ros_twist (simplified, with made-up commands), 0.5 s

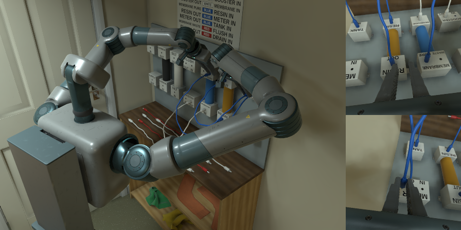R 618 -344 469, 61 -17 -78, 27 96 0, 15. L 701 -125 485, 64 -15 -76, 23 97 0, 24. Base. Camera -459 -746 1042, 69 50 -52, 58 -81 -2

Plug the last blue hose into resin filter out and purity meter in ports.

right_twist: {linear: {x: 0.037, y: 0.074, z: -0.026}, angular: {x: 0.02, y: 0.00, z: 0.00}}
right_gripper: {position: 0.000}
left_twist: {linear: {x: -0.120, y: 0.187, z: 0.019}, angular: {x: 0.00, y: 0.01, z: 0.53}}
left_gripper: {position: 0.024}
cmd_vel: {linear: {x: 0.000, y: 0.000}, angular: {z: 0.000}}
